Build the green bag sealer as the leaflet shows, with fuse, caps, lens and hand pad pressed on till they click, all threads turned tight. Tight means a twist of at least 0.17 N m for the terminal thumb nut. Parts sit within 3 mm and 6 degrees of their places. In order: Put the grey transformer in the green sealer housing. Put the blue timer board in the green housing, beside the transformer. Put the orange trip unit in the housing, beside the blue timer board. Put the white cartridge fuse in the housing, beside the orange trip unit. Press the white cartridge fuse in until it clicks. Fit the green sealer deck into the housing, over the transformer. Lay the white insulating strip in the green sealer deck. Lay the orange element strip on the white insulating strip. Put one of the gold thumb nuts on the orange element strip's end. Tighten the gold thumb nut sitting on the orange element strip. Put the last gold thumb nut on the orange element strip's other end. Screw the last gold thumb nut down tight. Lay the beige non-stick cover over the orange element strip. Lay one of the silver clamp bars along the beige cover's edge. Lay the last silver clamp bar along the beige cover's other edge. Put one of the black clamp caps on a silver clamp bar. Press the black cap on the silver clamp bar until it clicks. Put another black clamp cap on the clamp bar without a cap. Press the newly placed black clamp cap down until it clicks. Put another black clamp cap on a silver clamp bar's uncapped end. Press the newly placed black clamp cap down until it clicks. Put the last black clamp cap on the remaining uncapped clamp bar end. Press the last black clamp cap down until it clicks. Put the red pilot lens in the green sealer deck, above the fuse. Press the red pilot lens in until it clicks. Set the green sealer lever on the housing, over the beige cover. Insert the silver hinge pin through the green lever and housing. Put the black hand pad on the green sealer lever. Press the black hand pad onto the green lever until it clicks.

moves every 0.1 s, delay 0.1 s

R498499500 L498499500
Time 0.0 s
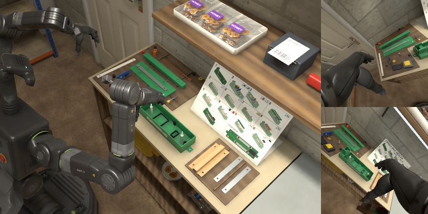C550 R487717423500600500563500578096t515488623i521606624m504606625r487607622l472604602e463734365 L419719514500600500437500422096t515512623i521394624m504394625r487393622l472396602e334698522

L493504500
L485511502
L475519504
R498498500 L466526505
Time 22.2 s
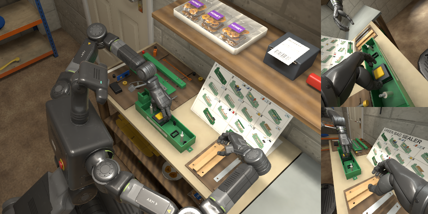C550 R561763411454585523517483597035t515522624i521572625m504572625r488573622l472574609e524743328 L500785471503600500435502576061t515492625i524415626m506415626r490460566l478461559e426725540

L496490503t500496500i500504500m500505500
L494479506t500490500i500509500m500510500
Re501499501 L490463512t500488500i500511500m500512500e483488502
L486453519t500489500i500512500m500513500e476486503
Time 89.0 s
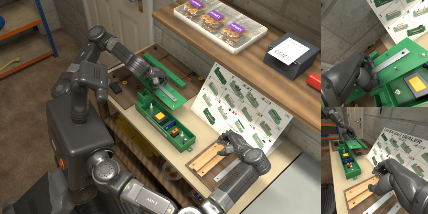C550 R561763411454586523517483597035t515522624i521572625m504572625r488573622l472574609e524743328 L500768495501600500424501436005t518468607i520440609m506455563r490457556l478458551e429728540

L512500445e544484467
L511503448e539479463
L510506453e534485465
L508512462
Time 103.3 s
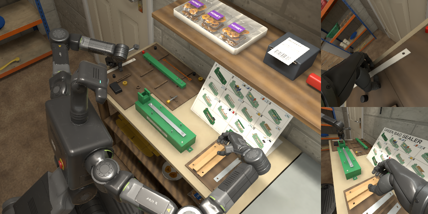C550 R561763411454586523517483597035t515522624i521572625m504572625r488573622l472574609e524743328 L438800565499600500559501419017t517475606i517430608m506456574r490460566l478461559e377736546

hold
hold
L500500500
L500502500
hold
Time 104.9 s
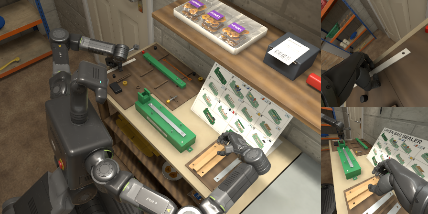C550 R561763411454586523517483597035t515522624i521572625m504572625r488573622l472574609e524743328 L438800565499600501559501419010t518471606i518435608m506456574r490460566l478461559e377736546

hold
Lt500498500i501505500
Lt500497500i501505500
L499500500t500499500i500500501
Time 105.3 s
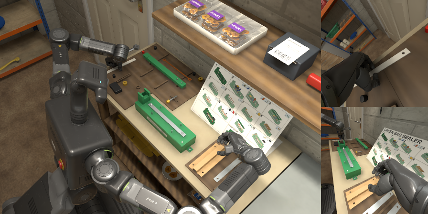C550 R561763411454586523517483597035t515522624i521572625m504572625r488573622l472574609e524743328 L438800565499600501559501419006t518469606i518440608m507456574r490460566l478461559e377736546

Lt500499499i500502499
Lt500497498i500503498m500500497r500500497l501500497
hold
Lt500496498i501505498m500500497r500500497
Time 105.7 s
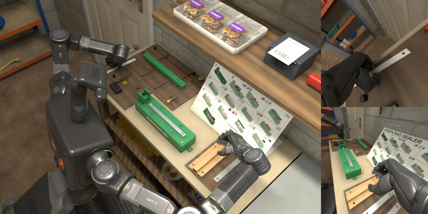C550 R561763411454586523517483597035t515522624i521572625m504572625r488573622l472574609e524743328 L439800565499600501559501419005t518469606i518440608m507456572r490460564l479461558e377736546

Lm500500497r500500497l501499497
Lm500500497
hold
L499498500m500500497r500499497l500499498
L499496500
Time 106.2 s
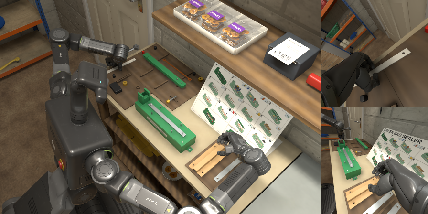C550 R561763411454586523517483597035t515522624i521572625m504572625r488573622l472574609e524743328 L438800565499600501559501419005t518468607i518440608m507456568r490460561l479460554e377736546

L499492500
L499485499m500499498r499499499l500499499
L499482499
L499484500
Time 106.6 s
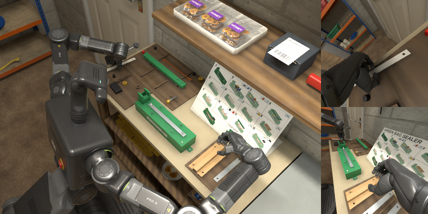C550 R561763411454586523517483597035t515522624i521572625m504572625r488573622l472574609e524743328 L438796565499600501559501419005t518468607i518440608m507456565r490459558l479459552e376736545

L499490500r500499499
hold
L500498499
hold
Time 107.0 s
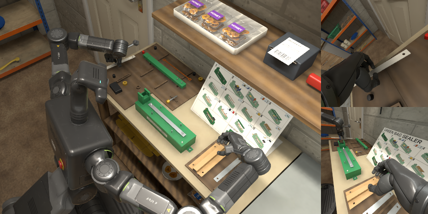C550 R561763411454586523517483597035t515522624i521572625m504572625r488573622l472574609e524743328 L438793565499600500559501419006t518468607i518440608m507455564r490458557l479458552e375735545

hold
L503495493500503500500
L509489485500506500500
L518481472500512500500
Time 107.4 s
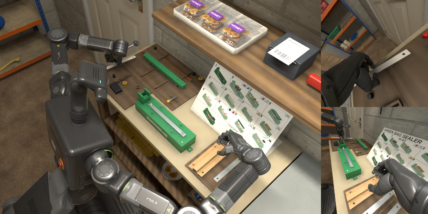C550 R561763411454586523517483597035t515522624i521572625m504572625r488573622l472574609e524743328 L439792564499600500557501418006t518468607i518440608m507455564r490458557l479458552e376735545

L524476463500516500500e517482501
L528472457499519500500e523477500
L529471456499519500500e526475499
L529472455499519500500e528475498
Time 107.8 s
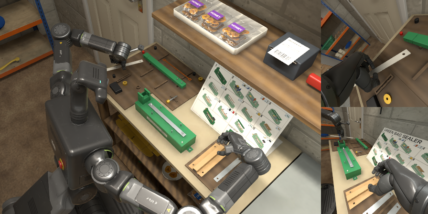C550 R561763411454586523517483597035t515522624i521572625m504572625r488573622l472574609e524743328 L448784551499600501541501409006t518468607i518440608m507455564r490458557l479458552e382729546

L529474454499520500500e530475496
L530477454499520500500e533475494
L531481453499520499500e536474490
L532487451499520499500e537467485
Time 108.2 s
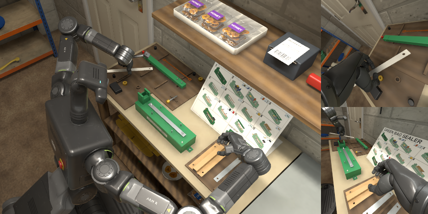C550 R561763411454586523517483597035t515522624i521572625m504572625r488573622l472574609e524743328 L462773531499600500511500401006t518468607i518440608m507455564r490458557l479458552e395718544

L532491451499520500500e539470483
L532494451499519500500e542477482
L532498451499519499500e542484482
L532500451499520499500
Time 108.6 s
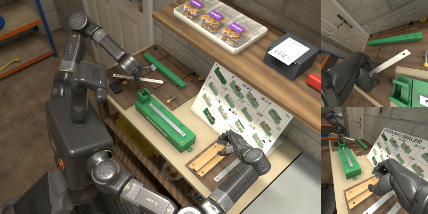C550 R561763411454586523517483597035t515522624i521572625m504572625r488573622l472574609e524743328 L475770510499600500483500401006t518468607i518440608m507455564r490458557l479458552e411707537

L532499451499520500500
L532499451499520500500
L532499451499519499500e538493476
L532500451499519499500
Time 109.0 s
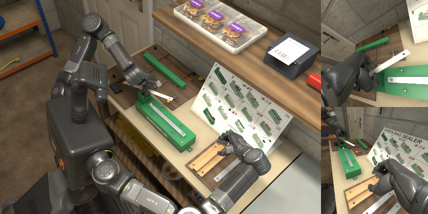C550 R561763411454586523517483597035t515522624i521572625m504572625r488573622l472574609e524743328 L487770493499600500460499408006t518468607i518440608m507455564r490458557l479458552e428703529

L531501452499519499500
L531505453499519499500
L529508456499518499500
L523512465499515499500
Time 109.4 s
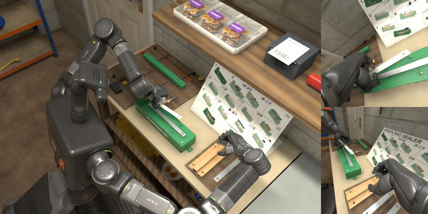C550 R561763411454586523517483597035t515522624i521572625m504572625r488573622l472574609e524743328 L502771470499600499435498424006t518468607i518440608m507455564r490458557l479458552e443702518

L516514475499511499500
L508514488500506499500
L502513496
L499509500
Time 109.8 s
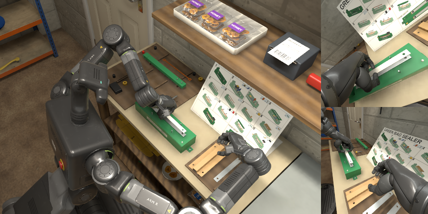C550 R561763411454585523517483597035t515522624i521572625m504572625r488573622l472574609e524743328 L508777461499600499425498434006t518468607i518440608m507455564r490458557l479458552e452706512

hold
L499500501
L499499501
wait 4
L498499501
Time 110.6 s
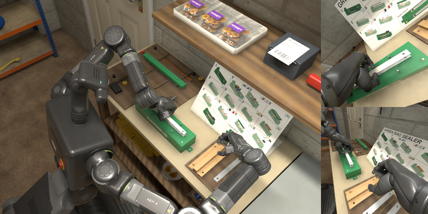C550 R561763411454585523517483597035t515522624i521572625m504572625r488573622l472574609e524743328 L508779461499600499425499434006t518468607i518440608m507455564r490458557l479458552e453708512

hold
hold
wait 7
L499500501498501500500
L498502501496501501500
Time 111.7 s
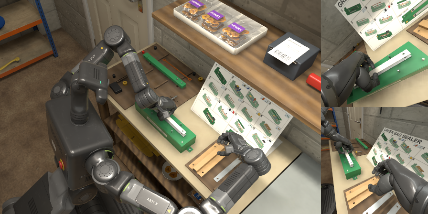C550 R561763411454585523517483597035t515522624i521572625m504572625r488573622l472574609e524743328 L508779462499600499425499434006t518468607i518440608m507455564r490458557l479458552e453708513

L498503501496501501500
L498503500498500500500
L499502500
hold
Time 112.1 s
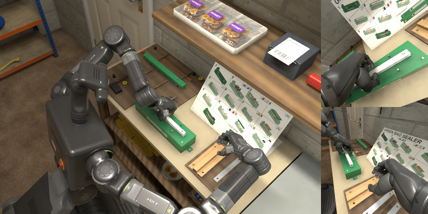C550 R561763411454585523517483597035t515522624i521572625m504572625r488573622l472574609e524743328 L508781462498600495424495435006t518468607i518440608m507455564r490458557l479458552e452709515

hold
L499500501
hold
L498500501
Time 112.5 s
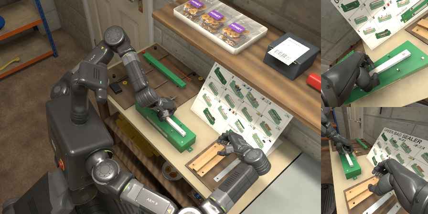C550 R561763411454585523517483597035t515522624i521572625m504572625r488573622l472574609e524743328 L508781462499600495424495435006t518468607i518440608m507455564r490458557l479458552e452710515

L498499500
L498500499
hold
L499500501499500499500
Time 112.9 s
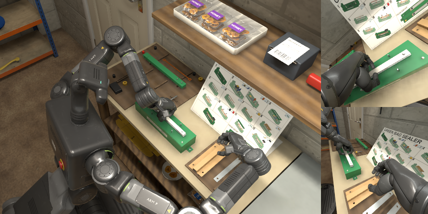C550 R561763411454585523517483597035t515522624i521572625m504572625r488573622l472574609e524743328 L508782461499600495425495435006t518468607i518440608m507455564r490458557l479458552e453710515

L499500501
L499500501499501499500
Lt501497499i501506497
L498499500499499500500
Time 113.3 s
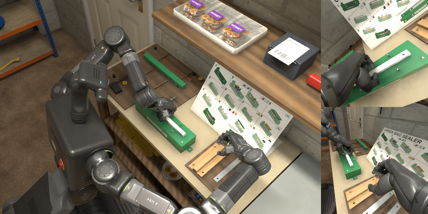C550 R561763411454585523517483597035t515522624i521572625m504572625r488573622l472574609e524743328 L508782462499600494424495435006t518468607i518440608m507455564r490458557l479458552e452710515

L498499500
L499500500500500499500
L499501500
L498503500
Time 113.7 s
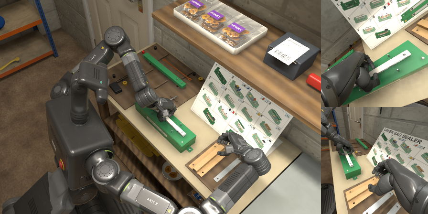C550 R561763411454585523517483597035t515522624i521572625m504572625r488573622l472574609e524743328 L508782462500600493425495435006t518469607i518440608m507455564r490458557l479458552e452711516

L498504500
L498504500
L498503500
hold
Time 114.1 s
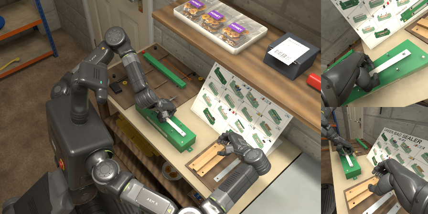C550 R561763411454585523517483597035t515522624i521572625m504572625r488573622l472574609e524743328 L508784462500600493424496435006t518469607i518440608m507455564r490458557l479458552e453712516

hold
Lt500497498i501504498
Lt500499499i500502499
L499499500t500501500i500499500
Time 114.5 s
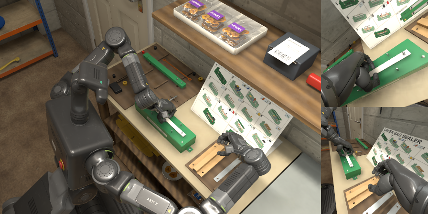C550 R561763411454585523517483597035t515522624i521572625m504572625r488573622l472574609e524743328 L508784462500600493424496435006t518469607i518440608m507455564r490458557l479458552e453712516

Lt500502500
Lt500503500i500498500
Lt500503500i500497500
Lt499506500i499493500m500501503r500500502l500501502
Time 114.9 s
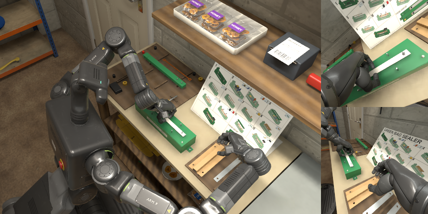C550 R561763411454585523517483597035t515522624i521572625m504572625r488573622l472574609e524743328 L508784461500600493424496435008t518470607i518439608m507455564r490458557l479458552e453712516

Lt499503500m500501506l500502504
Lm500501507r500501506l500501503
Lm500500506l500500503
Lr500500503l500500503
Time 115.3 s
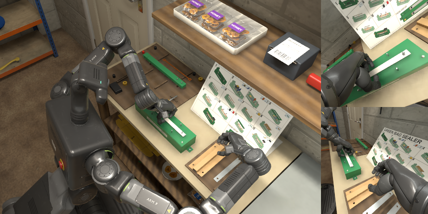C550 R561763411454585523517483597035t515522624i521572625m504572625r488573622l472574609e524743328 L508784461500600493424496435015t517475607i517432608m507456570r490459560l478460555e453712516

L498495500m500500502r500500502l500500502
L498491500r500500502l500500502
L499489501l501500501
L499491501
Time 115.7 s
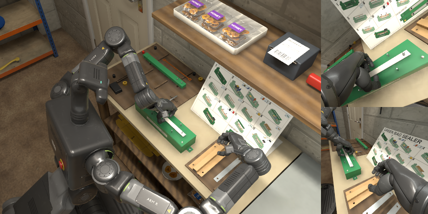C550 R561763411454585523517483597035t515522624i521572625m504572625r488573622l472574609e524743328 L507783461500600493424496435015t517474607i517432608m507456574r490459564l478460558e452711516

L499494500m500500501r500501501l501501501
hold
L499498500
hold
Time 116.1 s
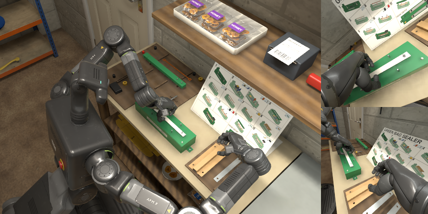C550 R561763411454585523517483597035t515522624i521572625m504572625r488573622l472574609e524743328 L508781461500600493424496435015t517474607i517432608m507456574r490460566l479461560e452710516

hold
L500499510t500495500i500504500
L502500522t500497499i500503499m500500499r500500499
L505501539i500502500m499500500r500499500
L507501552t500501499i500501499r500499500e473509530
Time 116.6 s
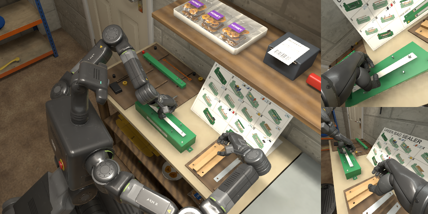C550 R561763411454585523517483597035t515522624i521572625m504572625r488573622l472574609e524743328 L509781467500600493424496435010t517471607i517435608m507456574r490460566l479461560e450711519

L508501562500501499500t500499499i500503499m500500498r500500499l500500499e468509530
L509501565t500499500i500501500m501500500r500501500l500500501
L510501566501501499500i500502500m500500499r500500499l500500499
L510501567501500499500t500499501i500500501m500500501r500500501l500500501
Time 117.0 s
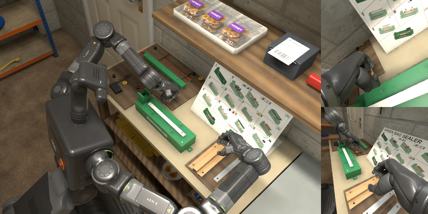C550 R561763411454585523517483597035t515522624i521572625m504572625r488573622l472574609e524743328 L513782492501600493423496436009t517471606i518436607m507457573r490460566l479461560e437715531

L510501568t500499500i500502500r500499500l500500499e475512517
L509502567501500499500i500499500m500500501r500500501l500500501e478510514
L510501567501501498500
L509501566i500499500
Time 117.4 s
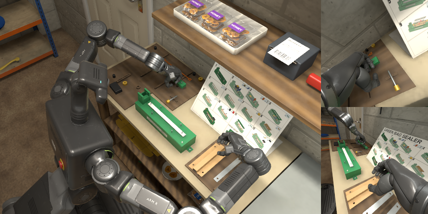C550 R561763411454585523517483597035t515522624i521572625m504572625r488573622l472574609e523743328 L517782515501600494423497436007t517470606i518437608m506457574r490459566l478461559e427720539

L510501567
L509501566501500499500e497510504
L509501561
L507501553501501499500
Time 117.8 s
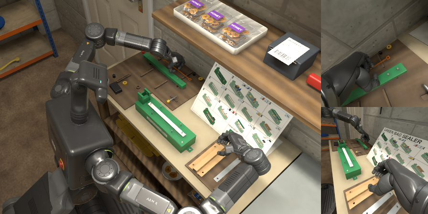C550 R561763411454586523517483597035t515522624i521572625m504572625r488573622l472574609e523743328 L521783542502600494423498437008t517469606i518436608m506457574r490460566l478461560e422726542

L505504538501501499500
L503508526
L502510512501500499500
L500511504
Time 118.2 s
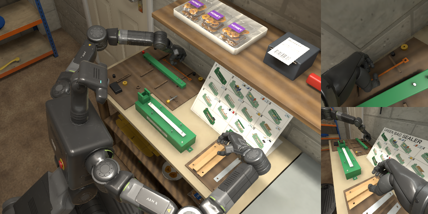C550 R561763411454586523517483597035t515522624i521572625m504572625r488573622l472574609e523743328 L524786560503600495422499437008t517469606i518436608m506457574r490460566l478461560e424730542

L499508499
L499504499
L499501500
hold
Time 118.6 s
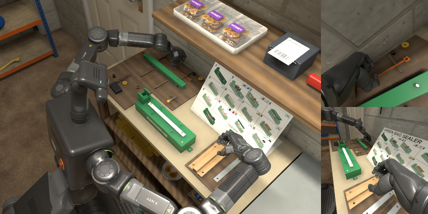C550 R561763411454586523517483597035t515522624i521572625m504572625r488573622l472574609e523743328 L524789560503600495422500437008t517469606i518436608m506457574r490460566l478461560e424731543

hold
hold
L498505499
L498511498
L498517497
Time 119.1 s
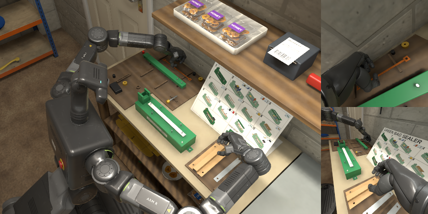C550 R561763411454586523517483597035t515522624i521572625m504572625r488573622l472574609e523743328 L524791560503600496422500437008t517469606i518436608m506457574r490460566l478461560e424732543

L498518497501499500500e503503499
L497515498
L498509499
L499506500
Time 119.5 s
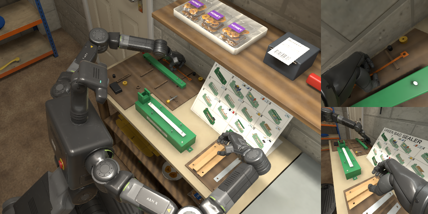C550 R561763411454586523517483597035t515522624i521572625m504572625r488573622l472574609e523742328 L524797559503600497423501437008t517469606i518436608m506457574r490460566l478461560e425733543

hold
hold
hold
Lt500496500i500505500
hold
